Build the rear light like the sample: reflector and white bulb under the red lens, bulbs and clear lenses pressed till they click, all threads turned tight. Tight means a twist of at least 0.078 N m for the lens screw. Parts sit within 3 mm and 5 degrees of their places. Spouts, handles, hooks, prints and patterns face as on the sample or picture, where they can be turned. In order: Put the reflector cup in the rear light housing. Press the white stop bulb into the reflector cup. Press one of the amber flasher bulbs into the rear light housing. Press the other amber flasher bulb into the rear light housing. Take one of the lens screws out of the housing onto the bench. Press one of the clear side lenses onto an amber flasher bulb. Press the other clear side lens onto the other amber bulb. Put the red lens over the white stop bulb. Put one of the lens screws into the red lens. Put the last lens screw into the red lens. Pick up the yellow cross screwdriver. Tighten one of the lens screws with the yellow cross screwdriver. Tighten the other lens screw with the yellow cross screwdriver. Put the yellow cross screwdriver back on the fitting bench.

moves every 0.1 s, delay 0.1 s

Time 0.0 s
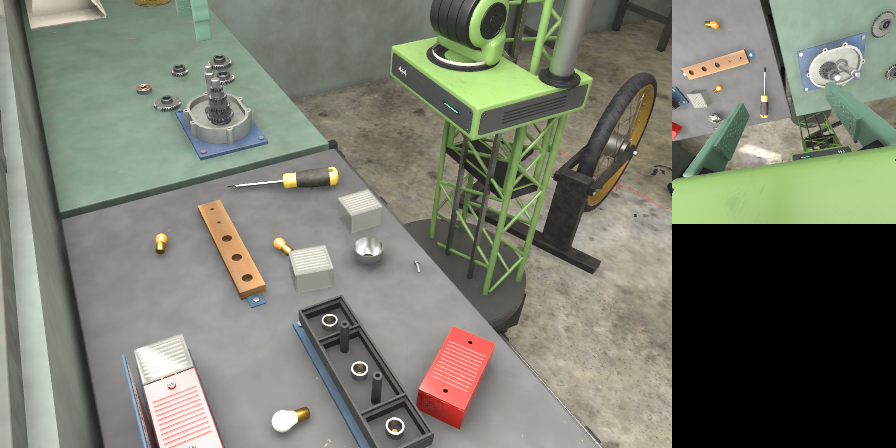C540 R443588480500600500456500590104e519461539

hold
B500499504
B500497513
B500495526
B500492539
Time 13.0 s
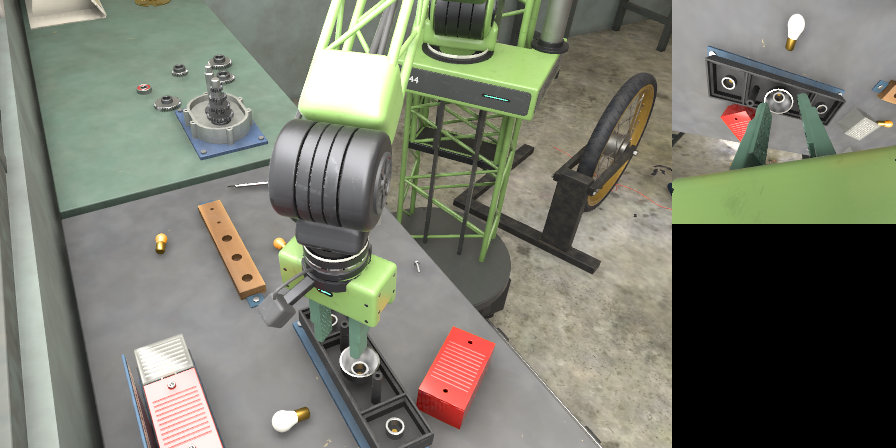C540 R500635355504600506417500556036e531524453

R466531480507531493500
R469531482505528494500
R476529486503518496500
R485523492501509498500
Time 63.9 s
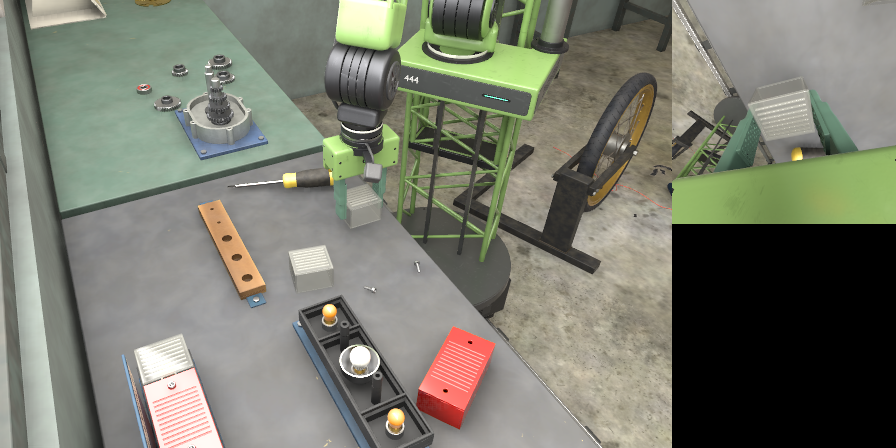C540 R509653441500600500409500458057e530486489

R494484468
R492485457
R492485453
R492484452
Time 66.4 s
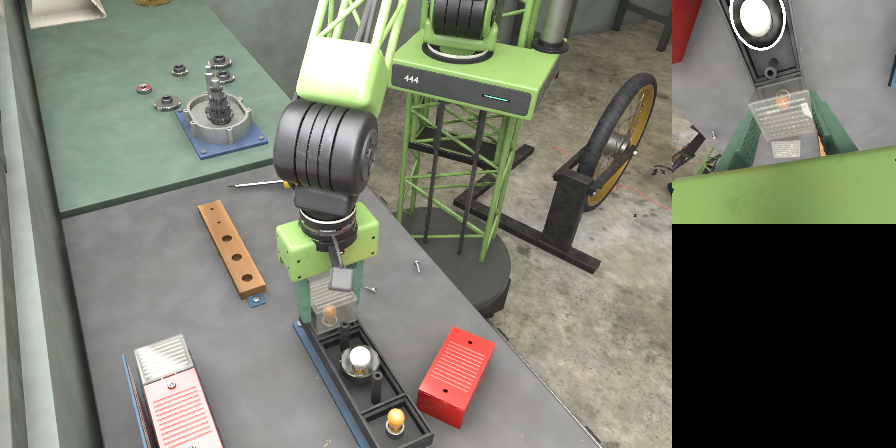C540 R497643377499600500410499457057e529510464

R500503500
R500504500
R502502499
R504501499500500499490
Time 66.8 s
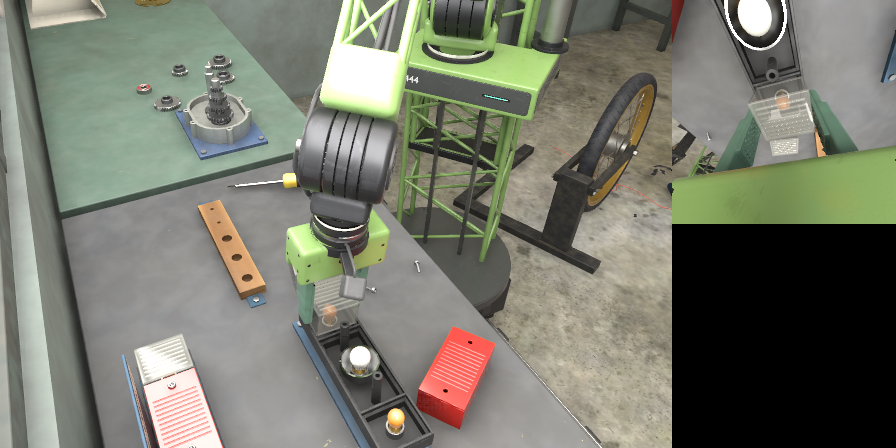C540 R498644377491600504410494456057e532511462

R502501499498500497500
R500503499497500494500
R500503499497500493500
R499503500499500495500
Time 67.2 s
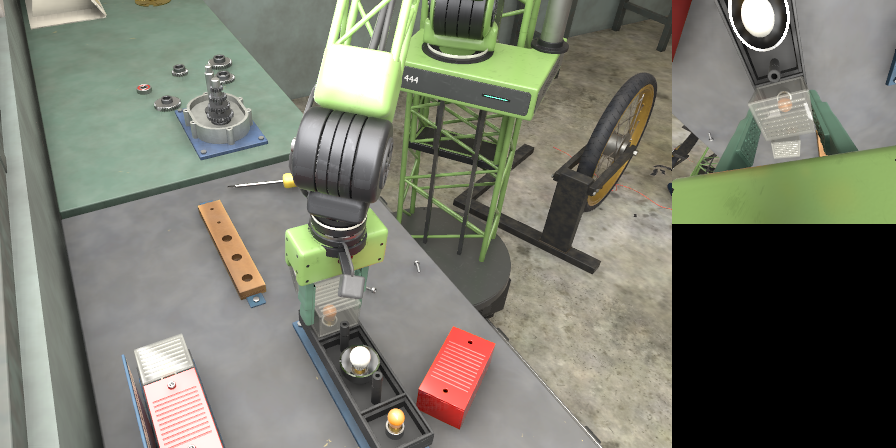C540 R498645377495600502410496456057e530511463

R499502500
R499503500500500499500
R500504500
R500505500
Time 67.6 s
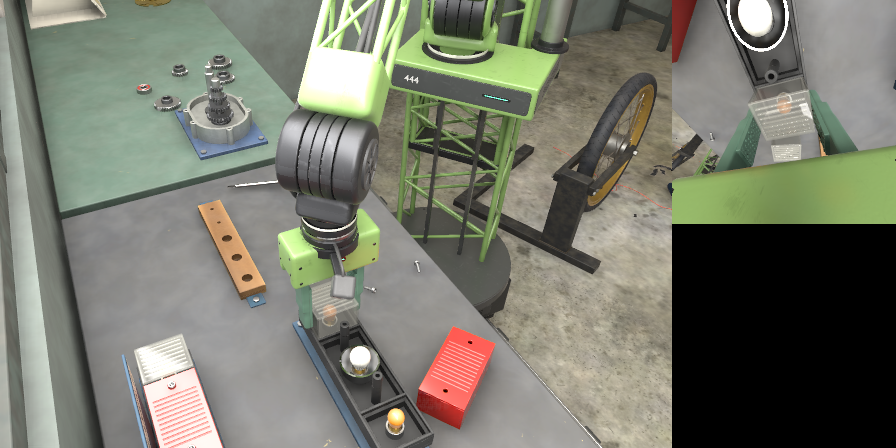C540 R498646377500600501410500456057e528512463

R500507500
R500510500500500500500
R500512500
R500515500
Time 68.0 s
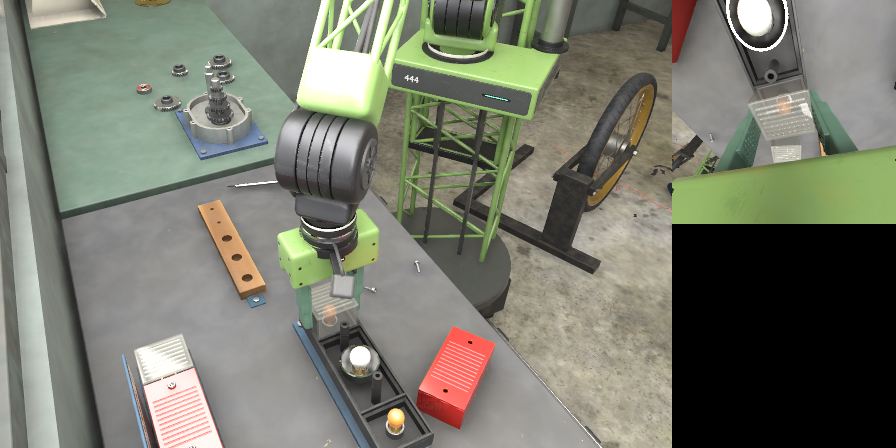C540 R498646377500600500410500456057e528512463

R500517500
R500520500
R500522500
R499502499
R499501499
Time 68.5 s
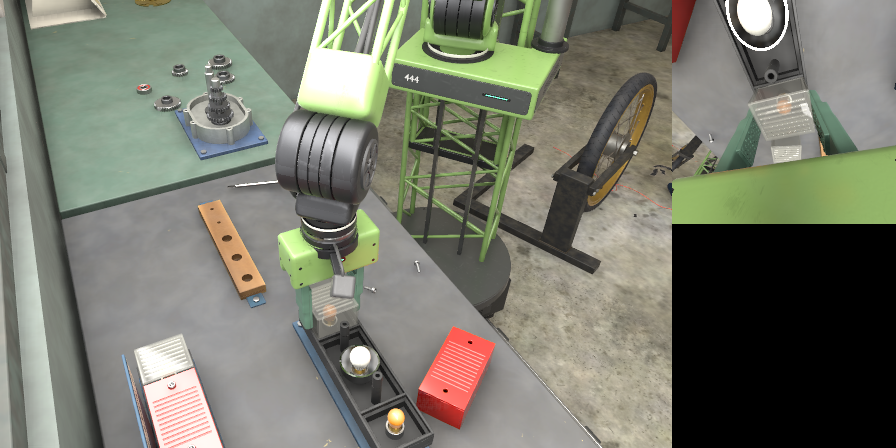C540 R498646377500600500410500456057e528512463

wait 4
R500500500
hold
hold
hold
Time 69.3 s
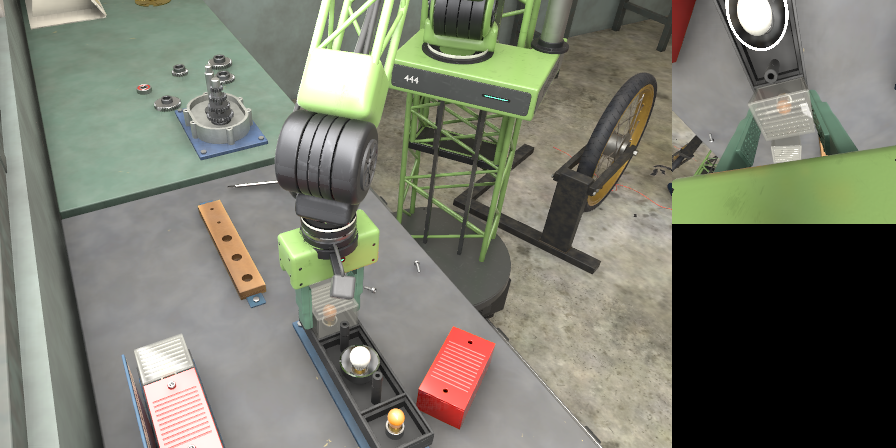C540 R498646377500600500410500456057e528511463

R500500500500500500512
hold
hold
hold
R500499500
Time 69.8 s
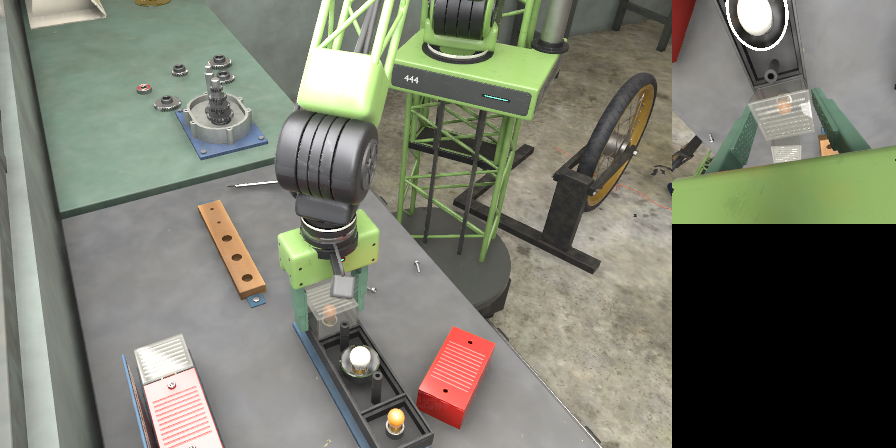C540 R498646377500600500410500456069e528511463

R499494500
R499486500
R500474500
R500466503500501500500
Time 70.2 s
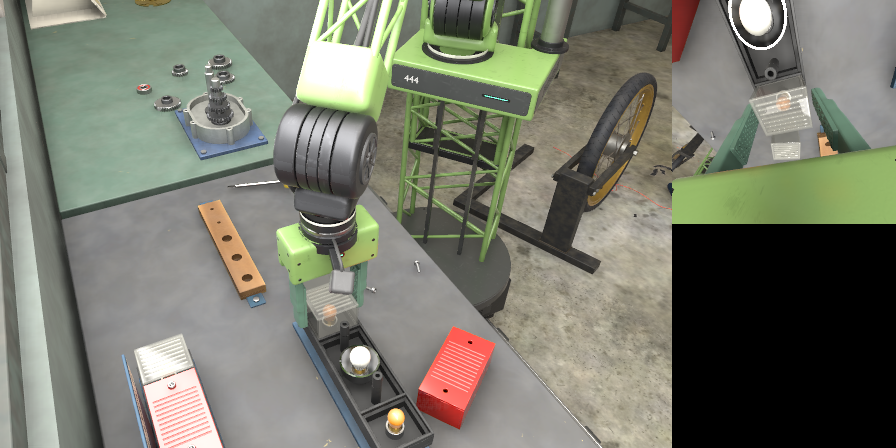C540 R498643377500600500410500456069e528510464

R497470511500503500500
R494482521500504500505
R491500533500506500500
R490514544500508500500
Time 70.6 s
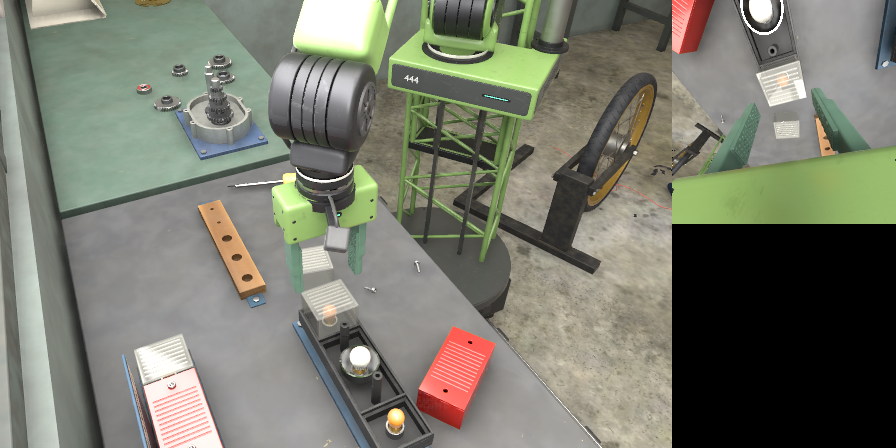C540 R496632382500600500409500459069e529502471

R489522548500509500500
R489524545500509500500
R491522535501506500500
R494519523501503500500
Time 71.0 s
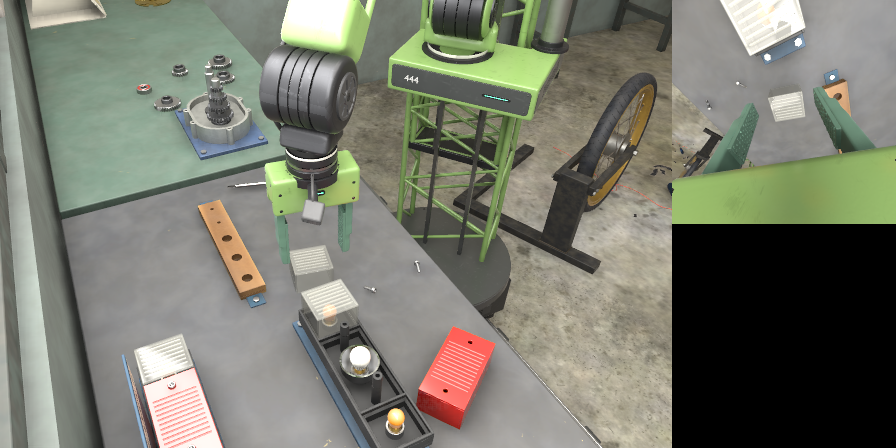C540 R491641404500600499404500473074e524496479

R497516511
R499512504
R500507500500500500500
hold
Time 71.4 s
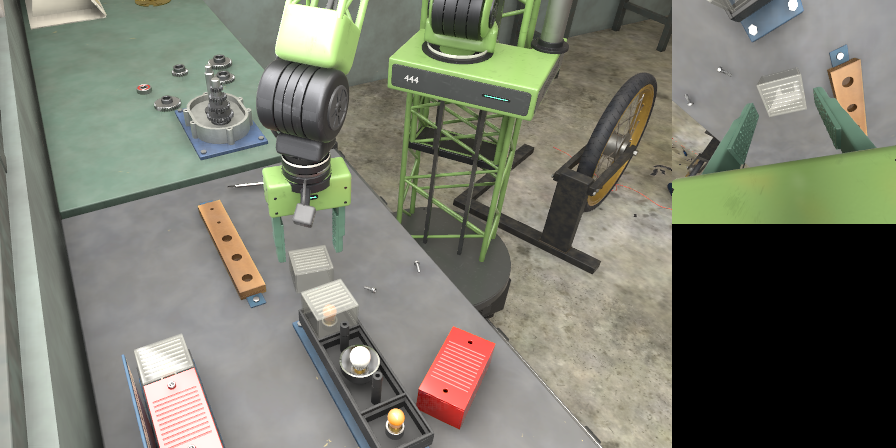C540 R490647408500600500403500474074e522498478

hold
R500502500
R501505500
R501509500
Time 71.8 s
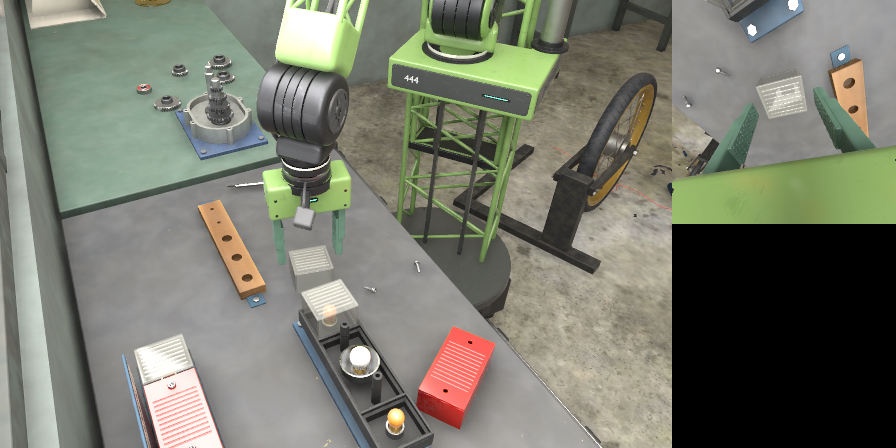C540 R490648408500600500403500474074e522498478

R500513500
R500516500
R500516500
R500513500
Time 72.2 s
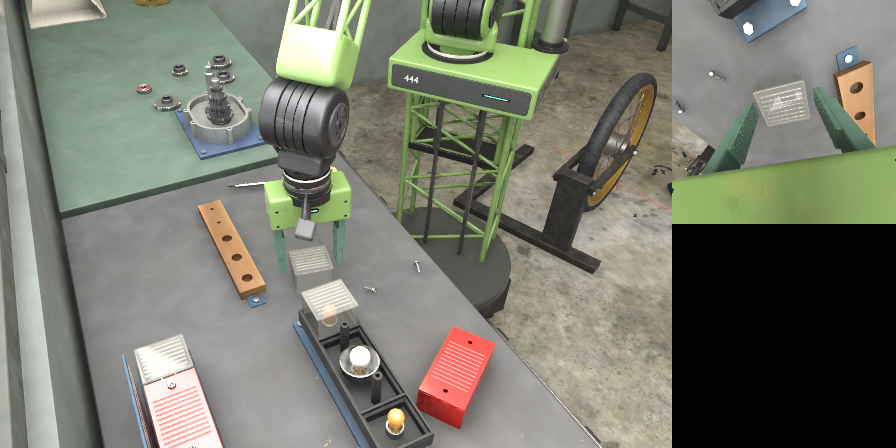C540 R490653408500600500403500474074e521501476

R500510500
R500506500
R500503500
hold
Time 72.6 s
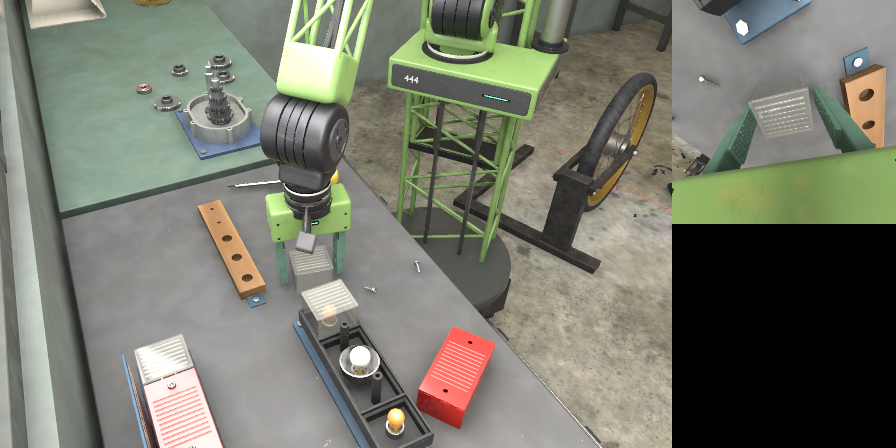C540 R490657408500600500403500474074e520504473

hold
hold
R500500500500501500477
hold
hold
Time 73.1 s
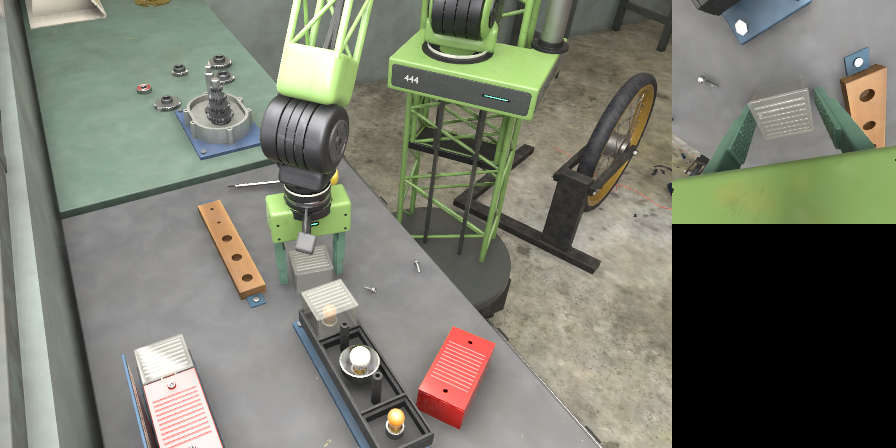C540 R490658408500600500403500475072e520504473

hold
hold
hold
R500496500
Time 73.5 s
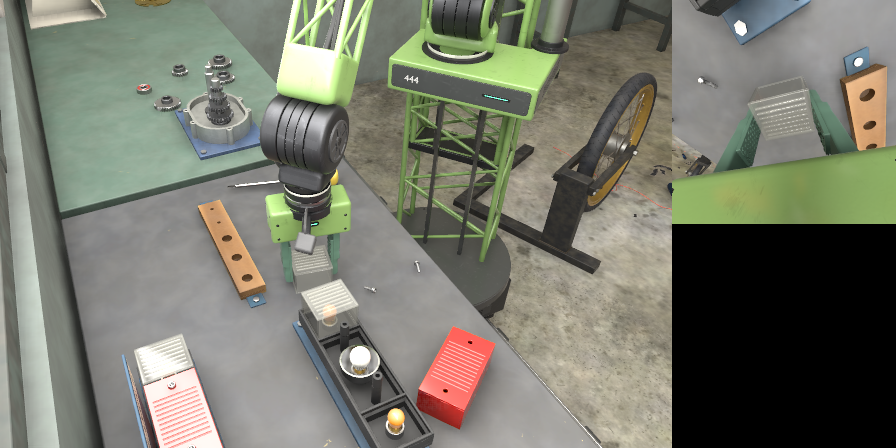C540 R490658408500600500403500475057e520504473

R500491500
R500482500
R500472500500499500500
R502462497
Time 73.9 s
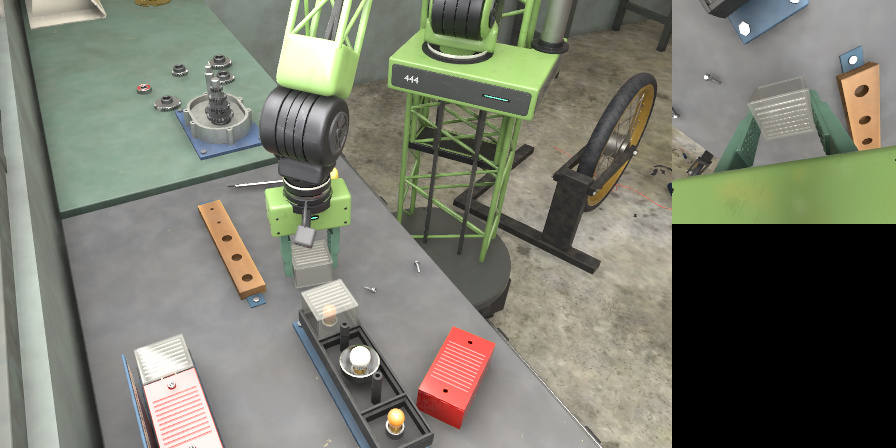C540 R490654408500600500403500475057e521501475

R503456492500498500500
R507460482500497500500
R511469471500497500500
R515482460500497500500
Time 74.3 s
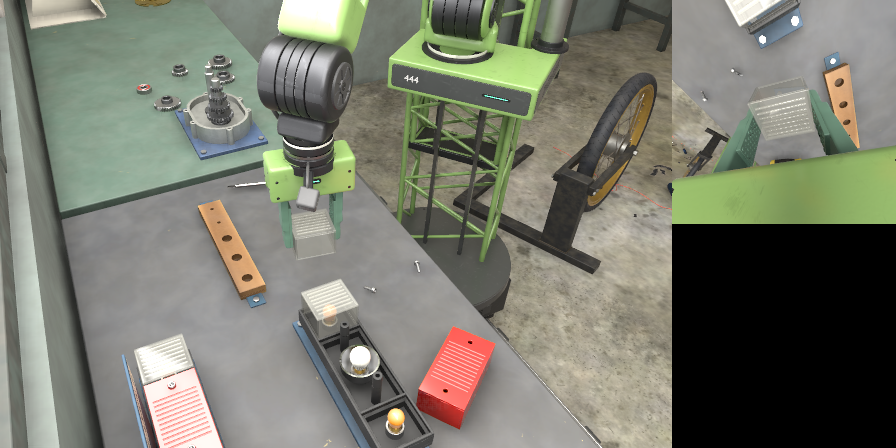C540 R493634402500600500404500472057e527494481

R517494454500496500500
R518501451500496500500
R518503451500496500500
R518503451500496500500
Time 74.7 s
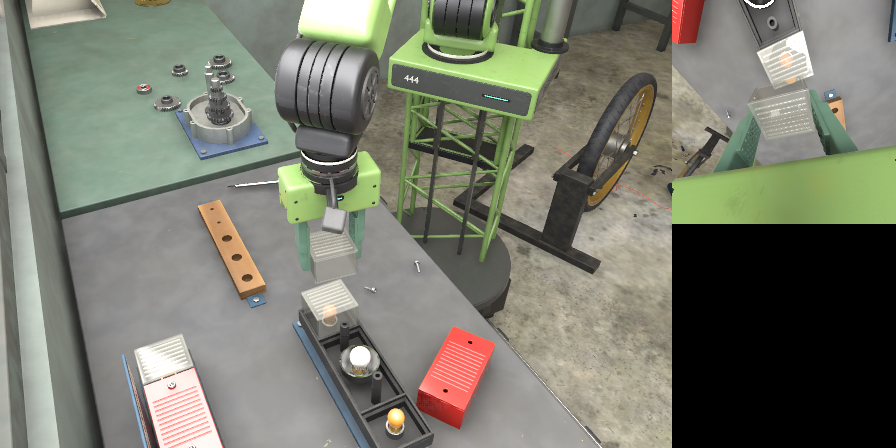C540 R500632382500600501406500466057e532503469

R519504451499495500500
R519504451499495500500
R519503451499496500500
R518504451499497500500
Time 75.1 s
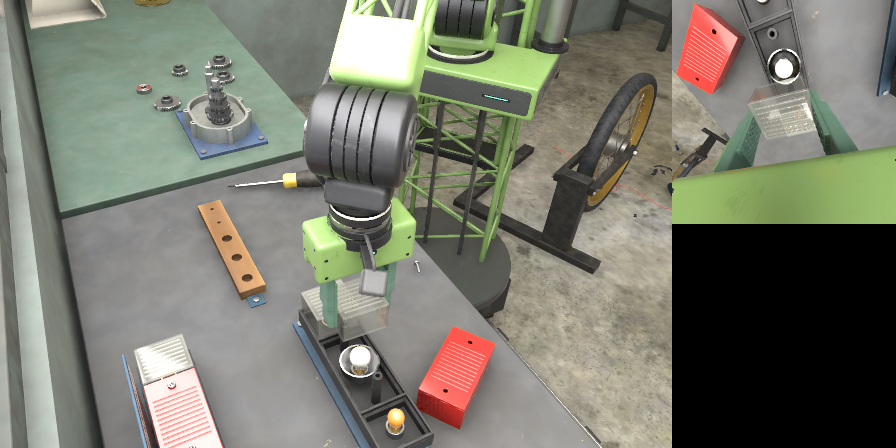C540 R507633363500600501408500460057e535513460

R518504451500497500500
R515506459
R511512472
R506516485
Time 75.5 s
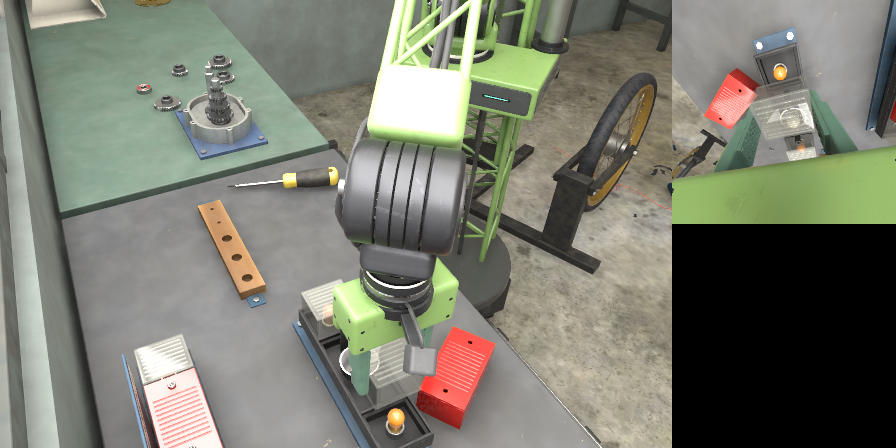C540 R515635341500600501410500457057e540532445

R502519493499500500500
R500517498
R500510500
R500504501
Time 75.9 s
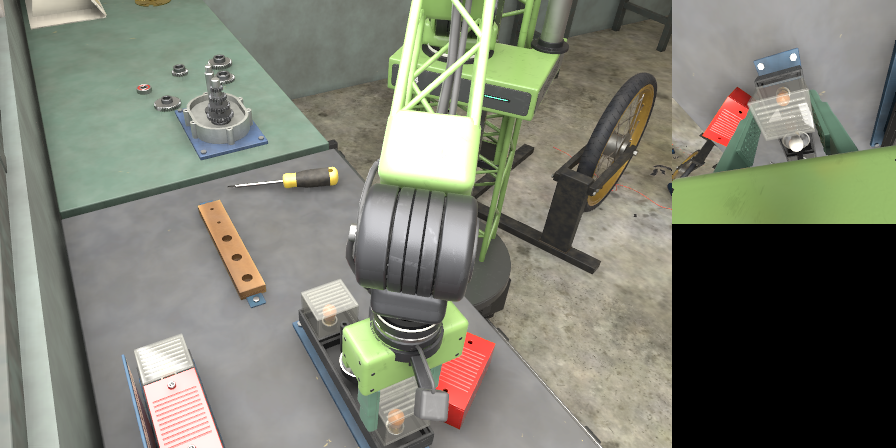C540 R516643339500600500410500457057e540536443

hold
hold
hold
R499499500501500503500
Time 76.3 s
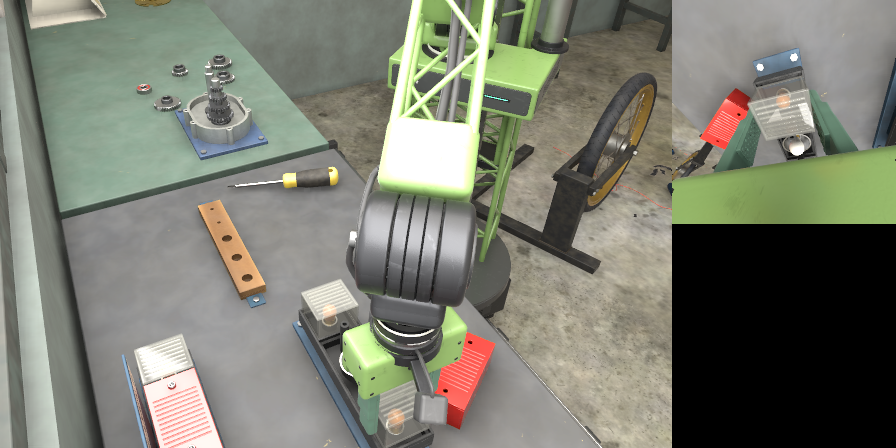C540 R516643339500600500410500457057e540536443

R499499500503500508500
R499501500503500509500
R500503500502500505500
R501504500
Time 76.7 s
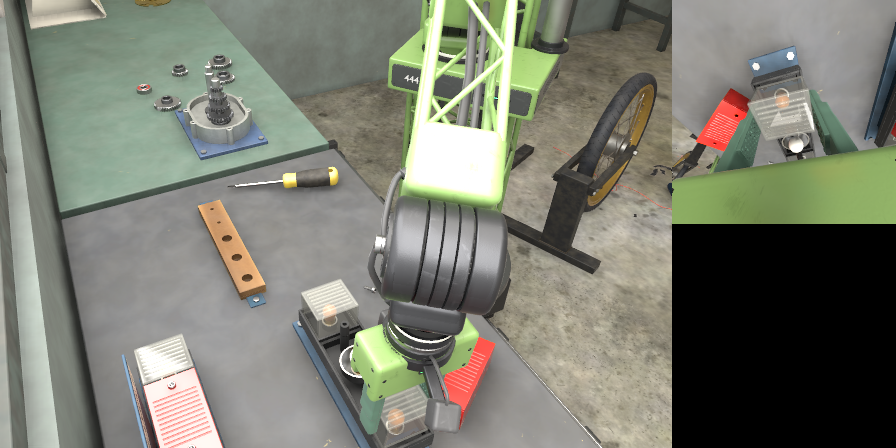C540 R516643339490599503410493457057e543537442

R503503499
R504502499499500498490
R502501500498500496500
R500502500498500494500
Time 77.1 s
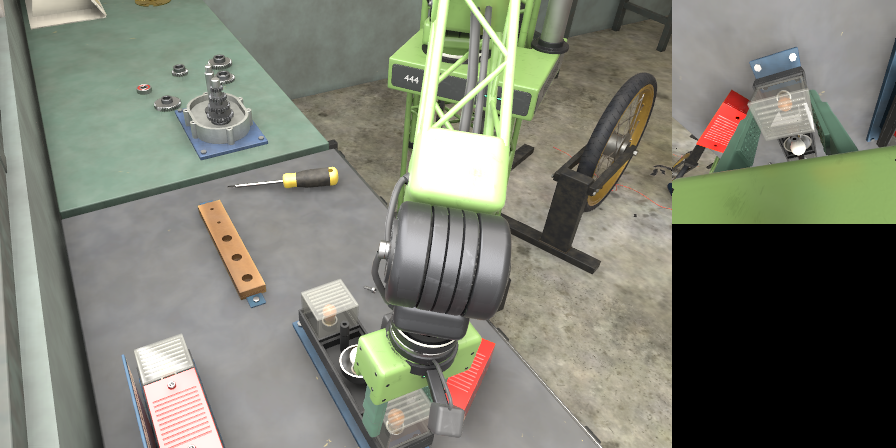C540 R517644339492600503410494457057e543537441

R500502500498500494500
R499502500498500495500
R499501500
R498502501
